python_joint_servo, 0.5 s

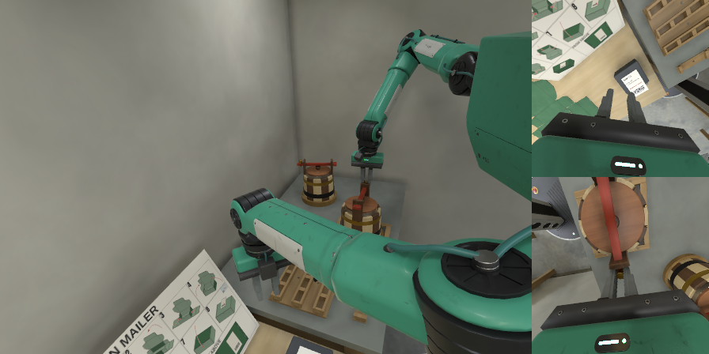R joints 12 99 -58 129 -116 48 159, 287 -474 206, 1 0 -100, 90 -43 0, 12. L joints 80 24 -95 79 -97 80 -14, 659 100 272, 0 0 -100, -94 -34 0, 26. Torso joints 915. Base. Camera 593 553 770, 8 -90 -44, -99 -3 -11
right.servo_j([0.202, 1.737, -1.016, 2.257, -2.027, 0.846, 2.773])
right.gripper.move(0.012)
left.servo_j([1.405, 0.415, -1.663, 1.384, -1.694, 1.389, -0.237])
left.gripper.move(0.026)
torso.move(0.915)
base.move(0.000, 0.000, 0.000)

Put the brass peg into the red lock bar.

right.servo_j([0.202, 1.734, -1.015, 2.254, -2.024, 0.848, 2.770])
right.gripper.move(0.026)
